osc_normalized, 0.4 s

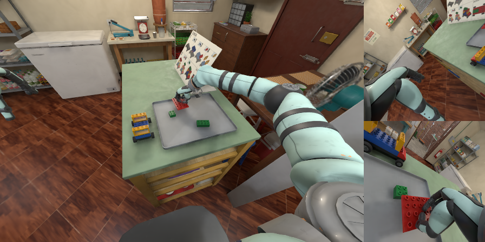R 636 -187 54, 0 0 -100, 63 78 0, 0, tips 14 30 90, 15 47 91, 5 36 54. L 475 279 278, 0 0 -100, -100 0 0, 81, tips 13 10 103, 18 -89 104, 3 -89 105. Base. Head -17 41. Camera 143 -24 482, 63 -22 -74, -28 -96 4

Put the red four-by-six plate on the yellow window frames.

[-0.168, 0.303, 0.194, 0.004, 0.019, -0.031, 1.00, 0.000, 0.000, 0.000, 0.000, 0.000, 0.000, 0.000, 0.000, 0.000, -0.001, 0.002, 0.000, 0.000, 0.000, 0.000, -1.00, 0.000, 0.000, 0.000, 0.000, 0.000, 0.000, 0.000, 0.000, 0.000, 0.000, 0.000, 0.000, 0.000, 0.000]
